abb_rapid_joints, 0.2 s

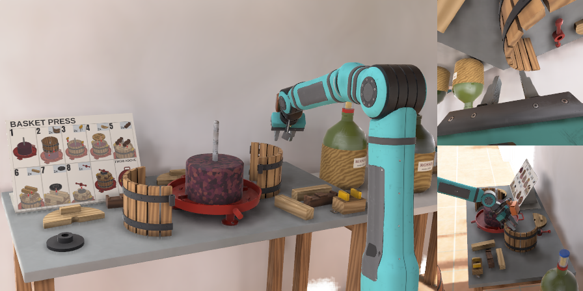R joints 19 4 103 -16 32 22, 783 -283 202, 59 -35 -73, 52 86 0, 40. Base. Camera -639 972 660, 80 -55 -26, -56 -83 4
MoveAbsJ [19.0,3.8,102.7,-15.9,31.7,22.4], vmax, fine, tool0;
g_MoveTo 40.0;
Set_base [0.0,0.0,0.0];

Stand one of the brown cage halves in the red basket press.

MoveAbsJ [18.6,3.4,104.2,-16.8,30.9,23.6], vmax, fine, tool0;
Set_base [0.1,0.2,0.0];
